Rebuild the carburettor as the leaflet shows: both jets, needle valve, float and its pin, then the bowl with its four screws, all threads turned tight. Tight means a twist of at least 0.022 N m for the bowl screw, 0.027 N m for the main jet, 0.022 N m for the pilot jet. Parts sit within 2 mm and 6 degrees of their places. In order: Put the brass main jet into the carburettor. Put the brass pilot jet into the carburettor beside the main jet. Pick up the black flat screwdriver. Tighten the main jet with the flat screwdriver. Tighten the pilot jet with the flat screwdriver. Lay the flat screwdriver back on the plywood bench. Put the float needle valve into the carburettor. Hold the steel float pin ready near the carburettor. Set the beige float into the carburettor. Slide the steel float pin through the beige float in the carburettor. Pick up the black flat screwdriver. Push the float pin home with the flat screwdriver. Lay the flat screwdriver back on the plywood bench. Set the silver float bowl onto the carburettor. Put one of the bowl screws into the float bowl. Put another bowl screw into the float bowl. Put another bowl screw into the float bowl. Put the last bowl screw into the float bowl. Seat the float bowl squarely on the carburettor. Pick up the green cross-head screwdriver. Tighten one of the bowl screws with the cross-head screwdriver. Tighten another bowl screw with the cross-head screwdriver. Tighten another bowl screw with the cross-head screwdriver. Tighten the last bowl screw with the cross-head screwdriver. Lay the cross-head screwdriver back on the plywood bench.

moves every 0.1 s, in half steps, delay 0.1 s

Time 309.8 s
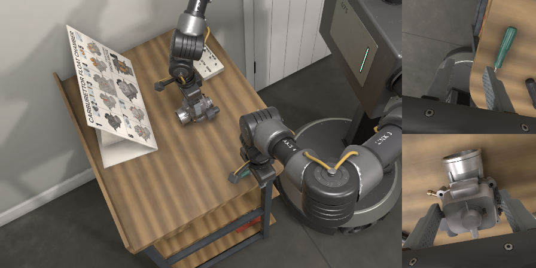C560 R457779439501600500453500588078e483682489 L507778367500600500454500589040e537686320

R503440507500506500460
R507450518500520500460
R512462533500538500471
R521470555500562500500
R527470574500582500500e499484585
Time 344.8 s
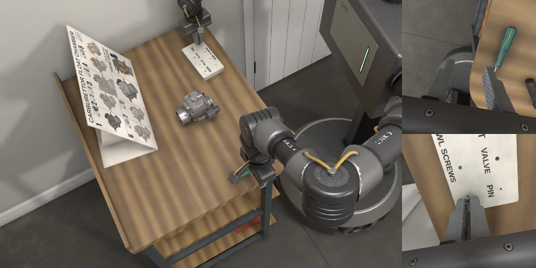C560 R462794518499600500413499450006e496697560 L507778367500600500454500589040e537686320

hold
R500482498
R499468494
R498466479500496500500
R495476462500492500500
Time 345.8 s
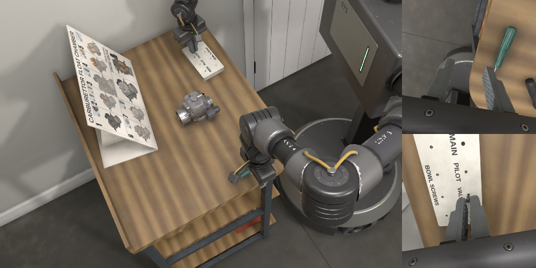C560 R458785497500600500423500437006e489692547 L507778367500600500454500589040e537686320

R476468362500470500500e468470372
R476468360500470500500e475476367
R476466362500470502500e485478369
R479470368498470500500e492486373
R479472378498472500500
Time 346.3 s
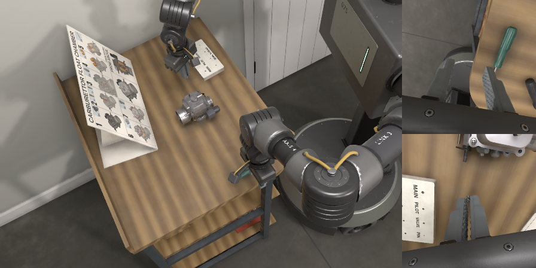C560 R451776460500600500443500418006e481686509 L507778367500600500454500589040e537686320

R485478404500478500500
R490484431500486502500
R494492466500492502500
hold
R498500502
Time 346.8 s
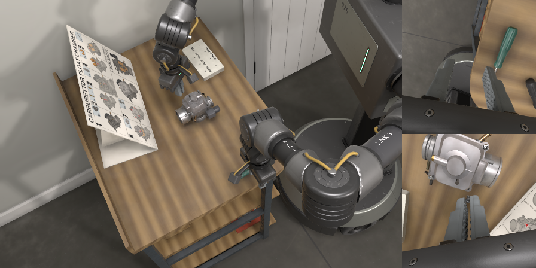C560 R449773445500600500453500412006e482684494 L507778367500600500454500589040e537686320

hold
hold
R502514500500502498500
R502528500
R502538502
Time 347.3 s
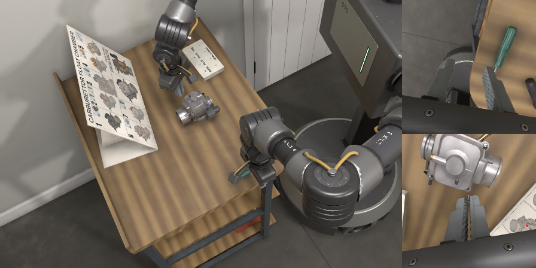C560 R449774445501600500453501412006e482685494 L507778367500600500454500589040e537686320

R500534500
R500522500498500500500
R500512498
R500504500
hold
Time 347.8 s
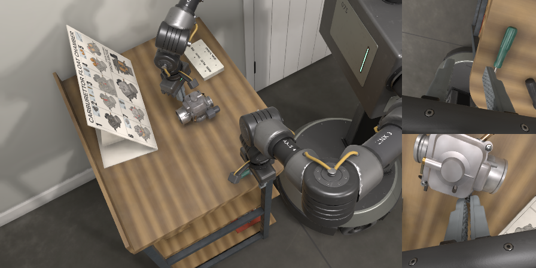C560 R449781445501600499453500412006e481690493 L507778367500600500454500589040e537686320

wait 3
R502500502
hold
R500502500
hold
hold
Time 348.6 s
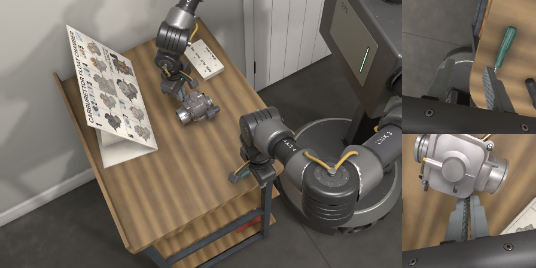C560 R449781446501600499453500412006e481690494 L507778367500600500454500589040e537686320

hold
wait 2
R502502502
hold
hold
R500502500
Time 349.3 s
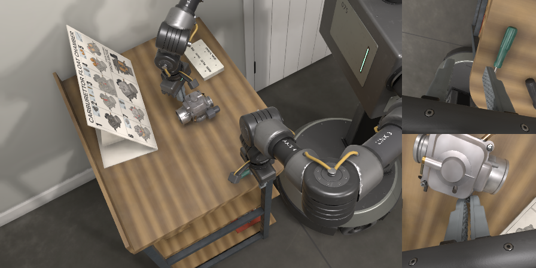C560 R449781446501600499453500412006e481690494 L507778367500600500454500589040e537686320

hold
hold
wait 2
R498502500
hold
hold
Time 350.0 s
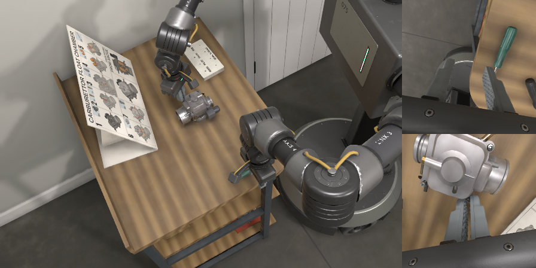C560 R449781446502600499453500412006e481690494 L507778367500600500454500589040e537686320

R500502500
hold
hold
R500500500500500500510
hold
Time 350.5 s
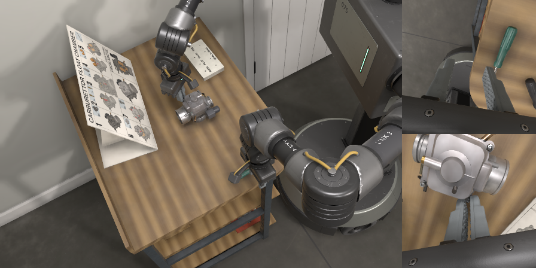C560 R449782446501600499453500412006e481690494 L507778367500600500454500589040e537686320

hold
hold
R500498500
R500482500
R500464500
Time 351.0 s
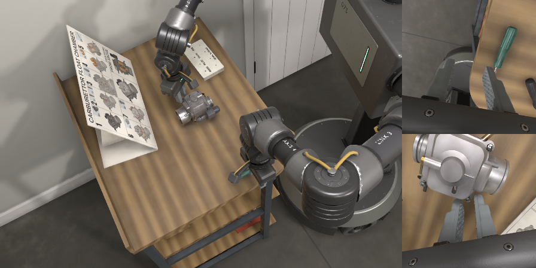C560 R449781446501600499453500412016e481690494 L507778367500600500454500589040e537686320

R500454500
R502456500
R500472500e507474495
R500488500
hold
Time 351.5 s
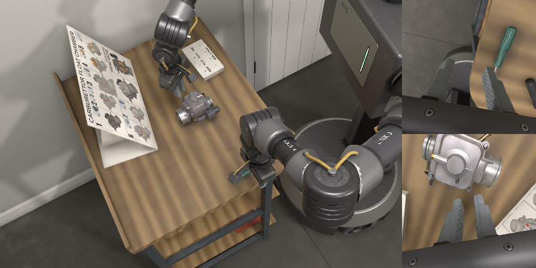C560 R449773446501600500453500412016e482683494 L507778367500600500454500589040e537686320

hold
hold
R504498501502520500540 L485502516510484502468
R507494497502542500540 L470504531519466506500
R509492494502566500540e500500498 L451506548531446506500
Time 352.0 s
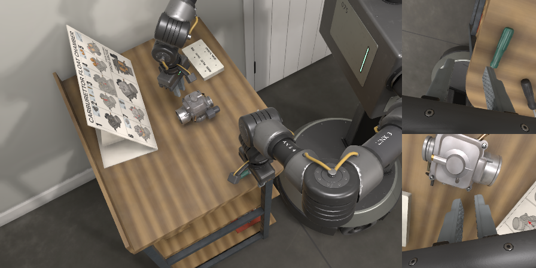C560 R449772446501600500446501416024e482683494 L505778369499600503448496585040e537686319

R509490494500580500540e502494502 L438506560540432505500
R511488494500588502532 L430506571547424500500
R511488494502590502500e502494502 L428504572550422495500
R514492492502590500500e502494498 L428504572551424489500
R514494492502590500500e505488497 L426504570553426485500
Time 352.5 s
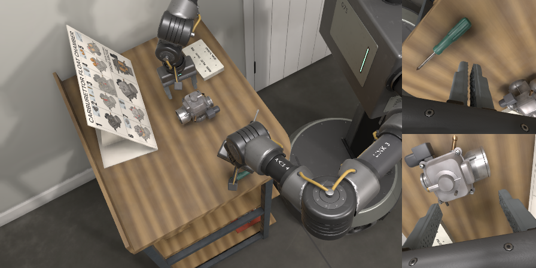C560 R451770444500600500405500469078e482683494 L490780384488593534411475537006e537698316

R516498493500590500500e500498500 L426502570556428482500
R516502493500588500500e500498500 L429500569559432476500
R516506493500590500500e500500498 L428500572560434470500
R514508490500588500500e500504500 L428502570561440466500
R516508491500588500500e500502498 L428500570564444463500
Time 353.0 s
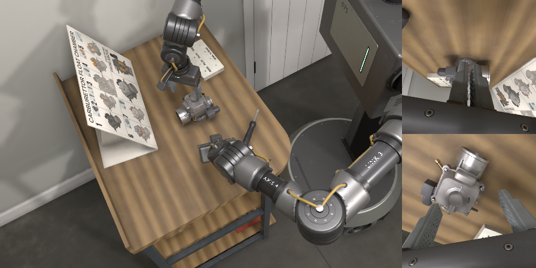C560 R455770442500600500413500550078e483682493 L471780403476571566405498467006e536720318

R516508491500586500500e498508498 L429498569566448459500
R514506492500572500500e498508500 L431498565565454457500
R511506494500554500500e498506498 L436498562561462456500
R504502499500530500500 L448498552551472462500
R502500500500512500500 L460498540540480471500
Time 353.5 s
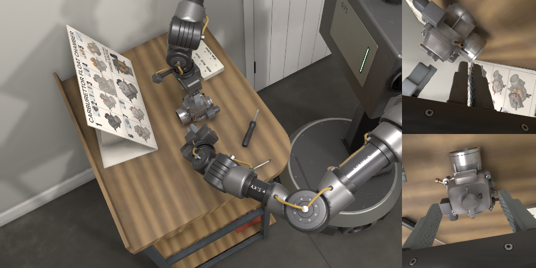C560 R458772440500600500450500587078e482683493 L456780417469544584428548449006e533737327

L478498520523488486500
hold
L500498500502498500500
hold
hold
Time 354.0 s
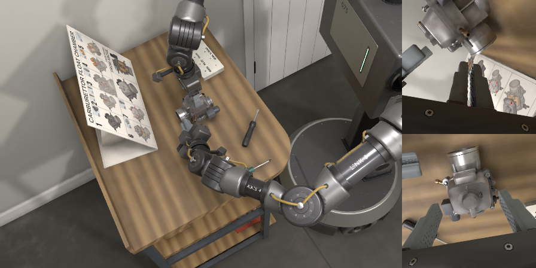C560 R458772440500600500452500588078e482683493 L452780420467535588437561452006e532744333

R500518500
R498536498500500500495
R500546498
R498540500
R500532502
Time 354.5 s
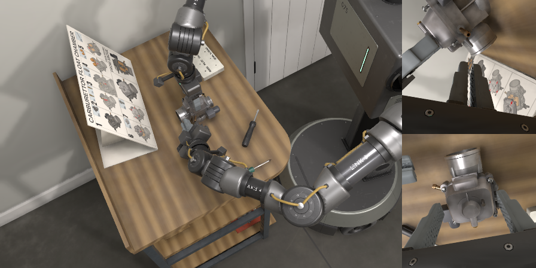C560 R458779440500600500452500588073e481688492 L452780420467535588437561452006e533744333

R502526500
R502516500
hold
R500502500
hold
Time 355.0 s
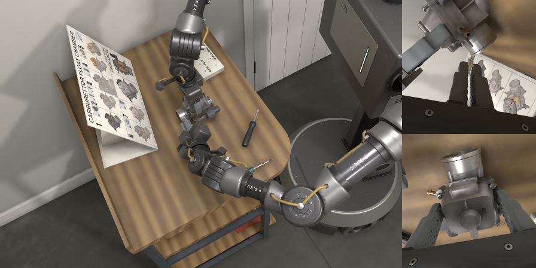C560 R458783440500600500452500588073e481690492 L452780420467535588437561452006e533744333

hold
hold
R500500498500500500497
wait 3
R500498500500500500497
hold
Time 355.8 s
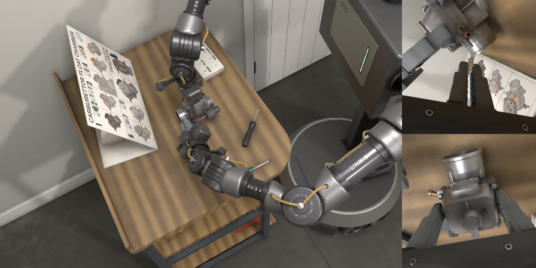C560 R458783440500600500452500588067e481691492 L452780420467535588437561452006e533744333

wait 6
R502498500
hold
hold
hold
R502500498500500500497
R502500498500500500496
hold
R500498500500500500509
hold
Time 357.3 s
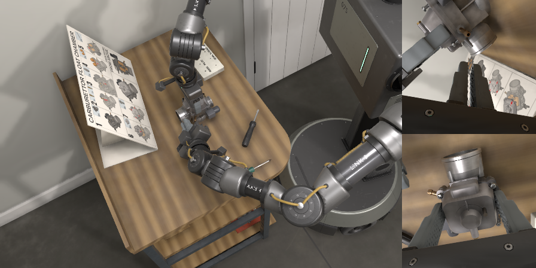C560 R458783440500600500452500588067e481690492 L452780420467535588437561452006e533744333

R500496500
hold
R502496498
R502496498
R502494500
R500494500
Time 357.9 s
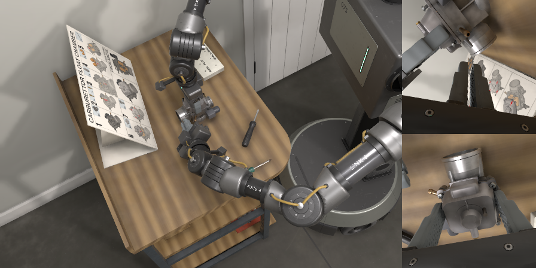C560 R458782440500600500452500588067e481690492 L452780420467535588437561452006e533744333

hold
hold
hold
R500498500500500500508
hold
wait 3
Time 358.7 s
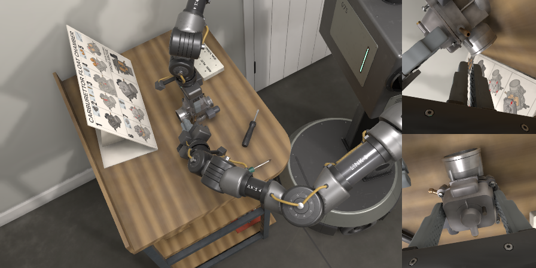C560 R458781440500600500452500588066e481690492 L452780420467535588437561452006e533744333

hold
R502500500500500500507
hold
R500498500
hold
R500496500
hold
R500494500
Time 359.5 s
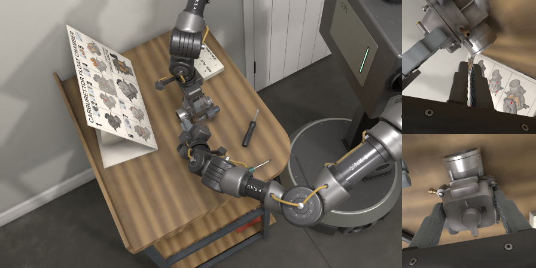C560 R458781440500600500452500588066e481689492 L452780420467535588437561452006e533744333

hold
R500494500
hold
hold
hold
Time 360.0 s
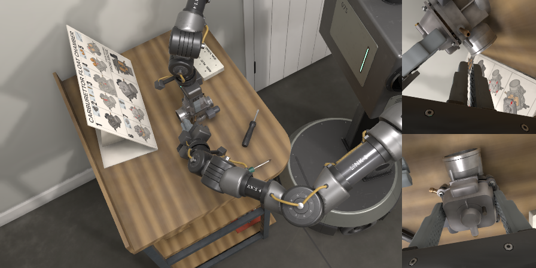C560 R458781440500600500452500588066e481689492 L452780420467535588437561452006e533744333

hold
L508504503
L513506508
L519508509
R502498500 L517506509
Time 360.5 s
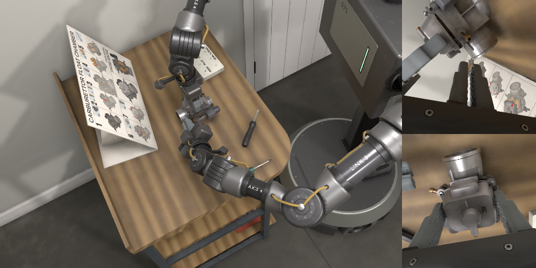C560 R458780440500600500452500588066e481689492 L454781422467535588437561452006e533745333

L511506504
hold
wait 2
R500500500
R500502500
R500504500
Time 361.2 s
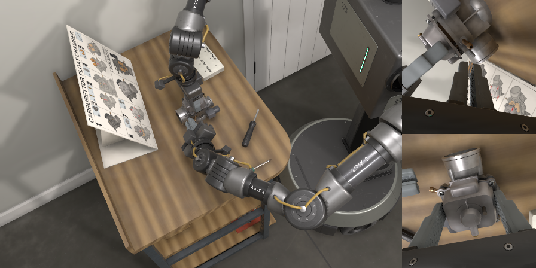C560 R458780440500600500452500588066e481689492 L455782422467535588437561452006e534746332

R500504500
R500504500
R500506500
hold
R502502500500500500517
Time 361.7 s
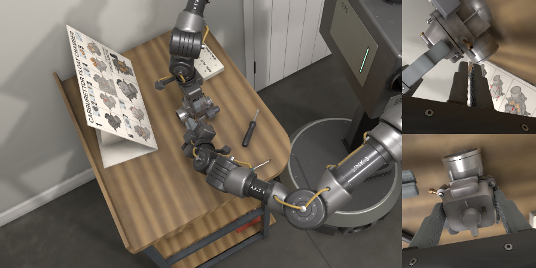C560 R458781440500600500452500588066e481690492 L455782422467535588437561452006e534746332

hold
hold
hold
hold
hold
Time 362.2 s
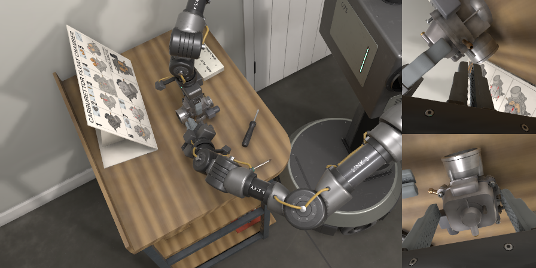C560 R458782440500600500452500588083e481690492 L455782422467535588437561452006e534746332

hold
R507502505
R515506509
R515514509
R508520503
R502516502
R500508500 L500500500
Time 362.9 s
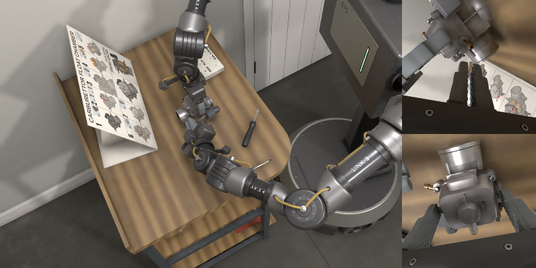C560 R460785441500600500452500588083e480692494 L455782422467535588437561452006e534746332

hold
hold
hold
R500500500500500500497
R500502500500500500496
hold
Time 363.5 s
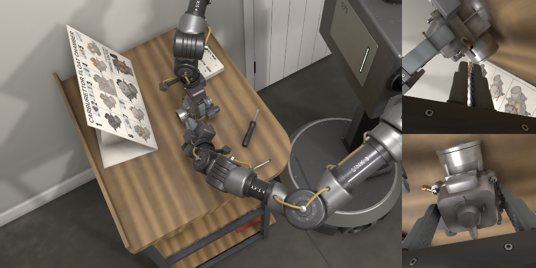C560 R460785441500600500452500588083e480692494 L455782422467535588437561452006e534746332

hold
hold
hold
hold
R500498500500500500497
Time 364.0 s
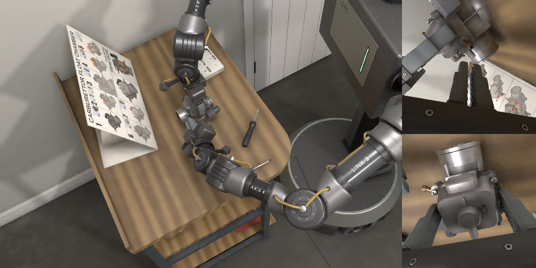C560 R460785441500600500452500588079e480692494 L455782422467535588437561452006e534746332

hold
R500500500500500500497
R500500500
R500500500500500500497
hold
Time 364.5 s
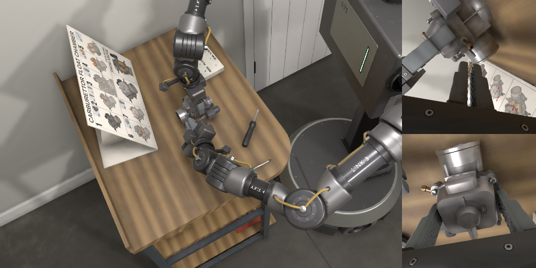C560 R460785441500600500452500588073e480692494 L455782422467535588437561452006e534746332

hold
R500500500500500500496
R500500500500500500509
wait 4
R500500500500500500490
hold
hold
hold
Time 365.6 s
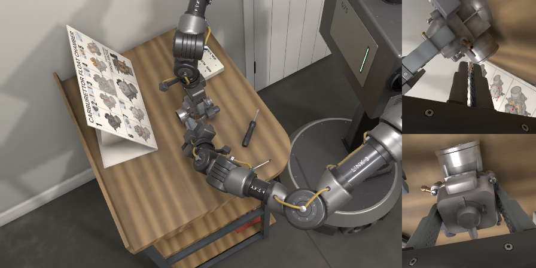C560 R460785441500600500452500588072e480692494 L455782422467535588437561452006e534746332

hold
R500496500
R500492500
R502484500495500503500
R504476503493500505500
R506472509486500510500
R510470512484500511500
R506478509
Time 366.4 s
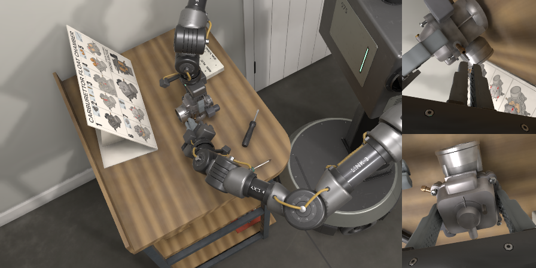C560 R461782442495600494452503588072e480690503 L455782422467535588437561452006e534746332

R504486503495500503500
hold
hold
hold
R507490507491500506500
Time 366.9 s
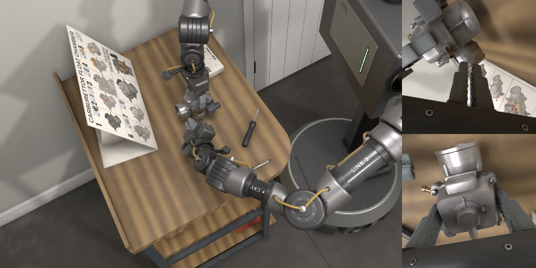C560 R461780443493599491452505588072e480689505 L455782422467535588437561452006e534746332

R510484514481500515500e502496565
R513484519474500518500e505498586
R513486519474500518500
R515492517474500518500
R514494515474500518500
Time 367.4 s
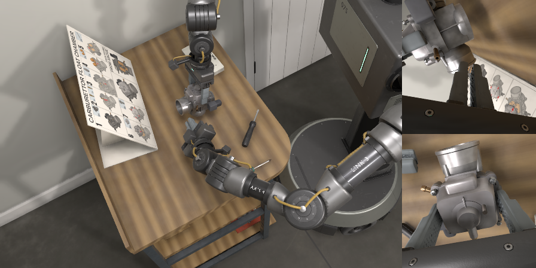C560 R463778446482596477451512587072e481689518 L455782422467535588437561452006e534746332

R513496517474500518500
R513496517475500516500
R514498515477500514500
R510498512481500513500
R507498507490500508500
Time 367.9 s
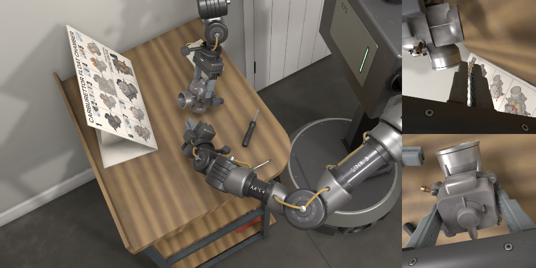C560 R466778449468584457449523583072e485698538 L455782422467535588437561452006e534746332

R504496503495500503500
hold
hold
R498496498502500498500
R497496495507500497500
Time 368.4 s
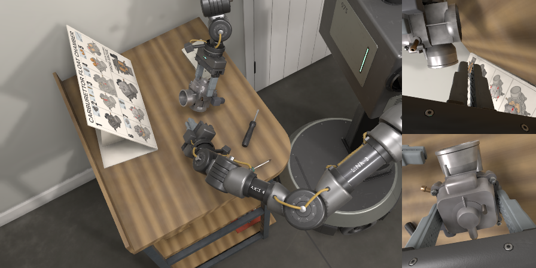C560 R467778450466582454448524582072e485699540 L455782422467535588437561452006e534746332

R496496491512500492500
R494498489517500487500
R490498486521500485500
R489500484523500484500
R489504484525500484500
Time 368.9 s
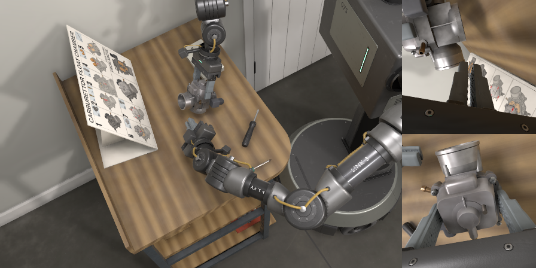C560 R465778448475590466450518585072e482693527 L455782422467535588437561452006e534746332

R489504484523500484500
R491506484523500484500
R492506486521500485500e497486428
R492508488519500487500e498490431
R494510491516500489500e500494441
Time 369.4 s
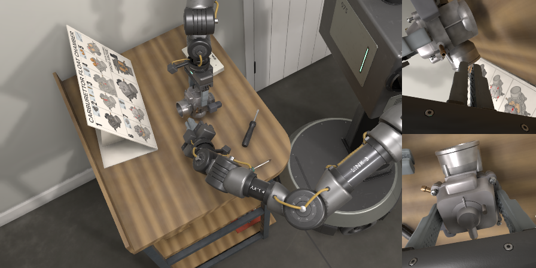C560 R462781444489598484452508587072e480690509 L455782422467535588437561452006e534746332

R494508491514500490500
R495508493511500494500
R497504495507500495500
R500502498505500497500
hold
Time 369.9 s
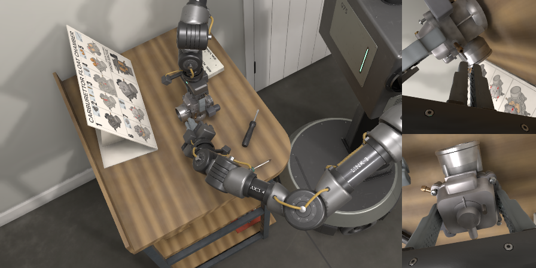C560 R461783442496600494452503588072e480690500 L455782422467535588437561452006e534746332

hold
hold
R500498500
R500498500502500498500
R500500500
hold
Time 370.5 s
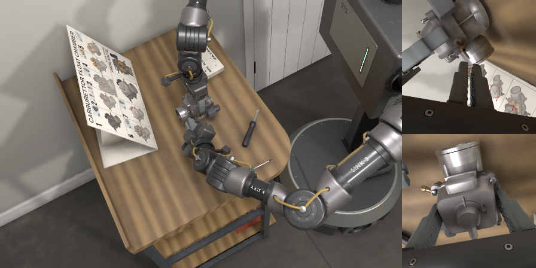C560 R461784442497600496452502588072e480691498 L455782422467535588437561452006e534746332

R500500498
hold
R500498500502500498500
R500498500
hold
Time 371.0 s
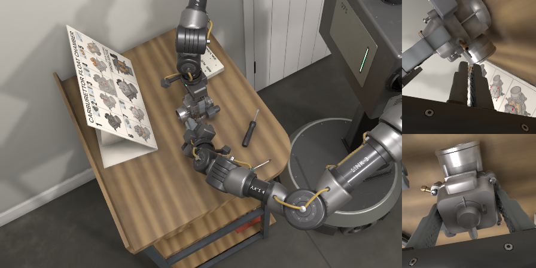C560 R461785442498600497452502588072e480691497 L455782422467535588437561452006e534746332

hold
hold
R500498500502500498500
hold
hold
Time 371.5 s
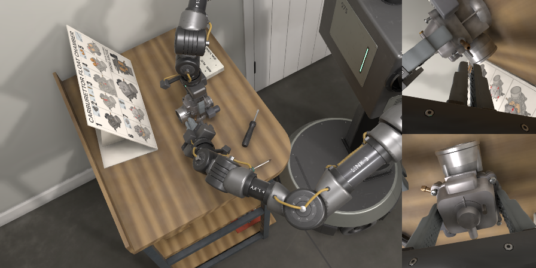C560 R460785442498600498452501588072e480691497 L455782422467535588437561452006e534746332

hold
R500498498500500500500
hold
R500498498500500498500
hold
